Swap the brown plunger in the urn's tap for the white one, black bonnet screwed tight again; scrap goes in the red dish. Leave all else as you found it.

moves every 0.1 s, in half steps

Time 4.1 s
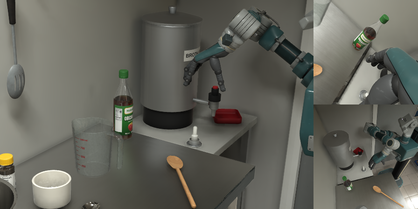C521 R538628629500600500409500542096t515488623i521606624m504606625r487607622l472604602e586593696

R500500497
B499504500
B498513500
R502500496 B495527500
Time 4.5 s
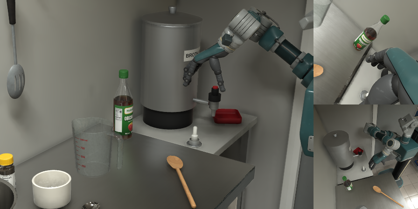C521 R537628627500600500409500543096t515488623i521606624m504606625r487607622l472604602e586593695

B493541499
B490552499
B489559499
B488562500
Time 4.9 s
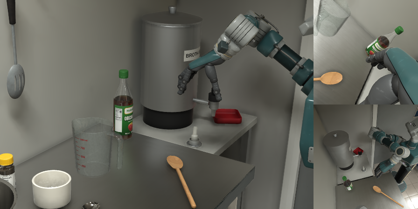C521 R532628605500600500410500543096t515488623i521606624m504606625r487607622l472604602e581593675

B489562499
B490559499
B491553499
B492543500
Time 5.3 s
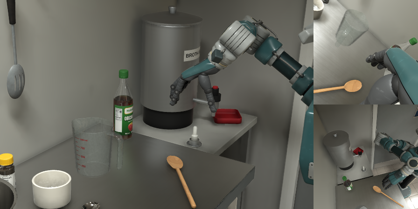C521 R525628582500600500410500543096t515488623i521606624m504606625r487607622l472604602e575593653

B494531500
B497518499
hold
hold
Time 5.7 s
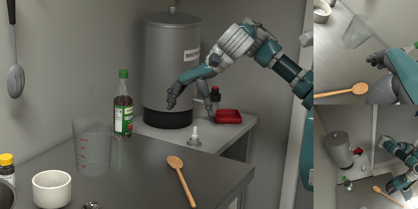C521 R523628576500600500410500543096t515488623i521606624m504606625r487607622l472604602e573593644

hold
hold
hold
hold
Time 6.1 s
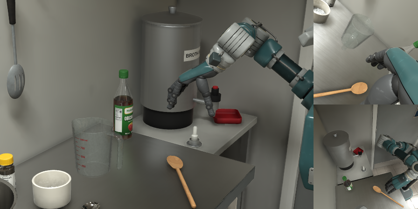C521 R524628577500600500410500543096t515488623i521606624m504606625r487607622l472604602e573593644

hold
hold
hold
R502498499
R500490497e500492500
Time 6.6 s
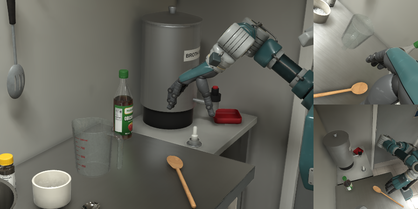C521 R524628577500600500410500543096t515488623i521606624m504606625r487607622l472604602e573593644

R500478497e500480500
R502466496e498466501
R503456498e498458501
R503446498e500452500
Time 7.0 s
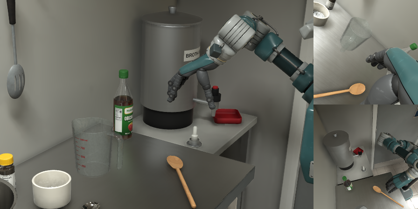C521 R524622577500600500410500543096t515488623i521606624m504606625r487607622l472604602e573587644

R500444497e502452499
R500450497e502454499
R500456497e500458500
R502456499e500458500
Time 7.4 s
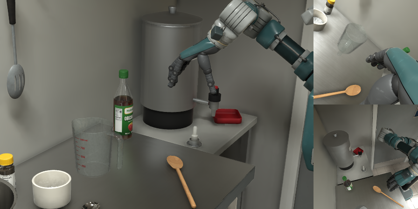C521 R524611577500600500410500543096t515488623i521606624m504606625r487607622l472604602e573577644

R502458499e498460501
R503456498e498458501
R502456496e498456501
R502454496e500454500
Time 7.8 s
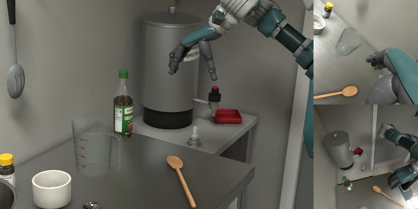C521 R524602577500600500410500543096t515488623i521606624m504606625r487607622l472604602e573568644

R500456497e500456500
R500456497e500458500
R502456499e498460501
R503456498e498458501
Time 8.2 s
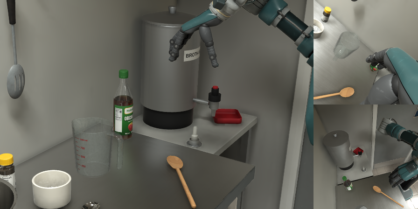C521 R523593577500600500410500543096t515488623i521606624m504606625r487607622l472604602e573559644

R502456496e498456501
R502454496e500454500
R500456497e500456500
R502462499e500460503
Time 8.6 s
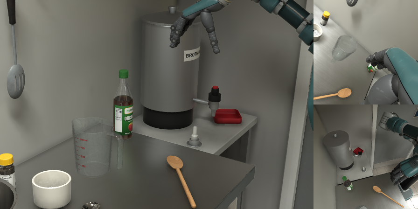C521 R524584577500600500410500543096t515488623i521606624m504606625r487607622l472604602e573550644

R502474499e497468502
R502488496e497482502
hold
hold
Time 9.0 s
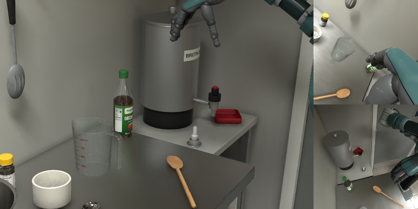C521 R524581577500600500410500543096t515488623i521606624m504606625r487607622l472604602e572545644

hold
hold
hold
Rr500497501
Ri501500500m501500500r500476499l501488505
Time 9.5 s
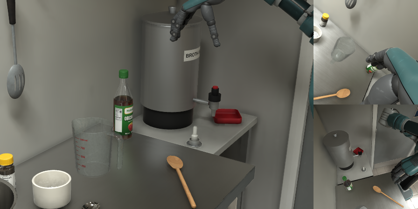C521 R524581577500600500410500543096t515488623i521606624m504606625r487604622l472604602e573545644

Ri502500500m502500500r501442481l505457504
Ri502500500r502441455l507438480
Rr503464451l505451456
Rl503479459
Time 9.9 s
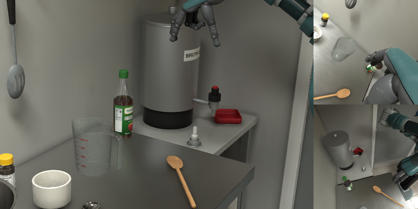C521 R524581577500600500410500543096t515488623i523606624m506606625r490540576l479538574e573545644

hold
Rl500501492
R504500505500502500500t500503501i500493501m500496500r500500495l500501495
R508502524500506500500t500509501i500488501m500491500e520488520
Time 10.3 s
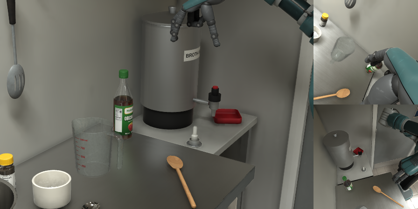C521 R524581578500600500410500544096t515489624i523601625m506604625r490540568l479539560e573545644

R515506549500512500500t500511501i501486500m500488500e541474534
R523510576500518500500t500512500i501488500m500488500e561468549
R529518594500522500500t500511500i500495500m500488500e560488562
R528526602500526500500t500505500i500498500m500499500e558502569
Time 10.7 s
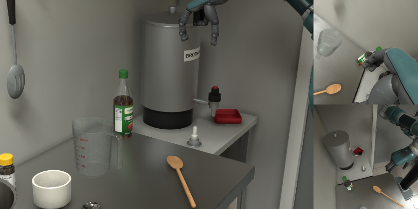C521 R528584594500600500417500555069t515505624i524588625m506589625r490540566l479539559e583541654

R527536603500526500500t500515500i499490500m500493499r500500499l500500499e562502564
R527540600502526499500t500504500i500497500m501497500r500501500l501500500e561506559
R529544596502526499500t500510500i500495500m500494500r500500499e555520558
R528546595500526500500t500497500i500503500m500499500r500500501l500500501
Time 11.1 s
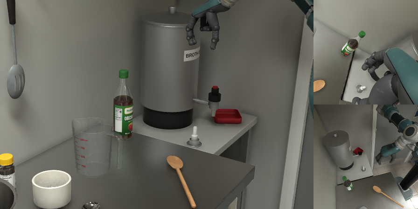C521 R533591613500600500427501568057t515512624i524582625m506585625r490540566l479539559e595543666

R526550596500526500500i500502500
R526552596503526500500
R526554593503526500500
R525554592502526499500
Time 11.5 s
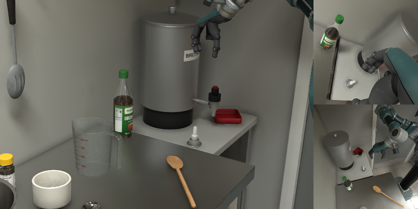C521 R539603635500600500442500581060t515510625i523584625m506585625r490540566l479539560e605551678

R525554592500526500500e553542543
R525556592500528500500e555542538
R525558592501528502500e554544534
R525560592502526499500e552546531
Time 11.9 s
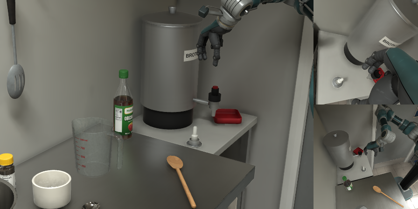C521 R544615655500600499458500591060t515510625i523584625m506585625r490540566l479539560e615560686

R525558592502526499500
R526558589502526499500
R526558589501526502500
R524558590501526502500
